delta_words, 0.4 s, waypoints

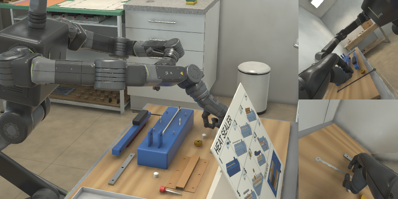R 231 722 1433, 0 100 0, 95 0 -32, 7, tips 18 31 106, 18 63 108, 6 44 75, -10 40 66, -21 39 60. L 25 650 1675, -19 82 -54, 26 57 78, 0, tips 14 -42 124, 24 -48 125, 6 -53 125, -10 -42 60, -22 -41 54. Base. Camera 753, 0 39 92, 100 1 0

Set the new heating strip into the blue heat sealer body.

R right 1 up 1 near 2 tipaway 0 open 1t500500499i500500500m500500500r500500500l500500500 L near 2t502496499i500499500m500501499r500500499l501500500 B500500500
